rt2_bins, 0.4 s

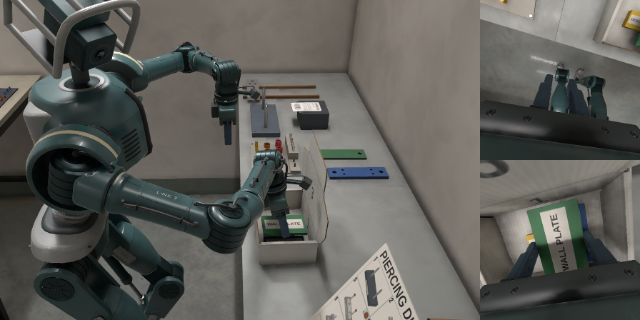R 505 -20 63, 24 0 -97, -1 -100 -1, 75. L 360 207 206, 1 0 -100, 0 -100 0, 25. Base. Camera 335 -964 889, 4 84 -55, 100 -5 0

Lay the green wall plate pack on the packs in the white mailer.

0 128 128 112 129 128 128 87 128 128 128 128 128 128 197 128 128 128
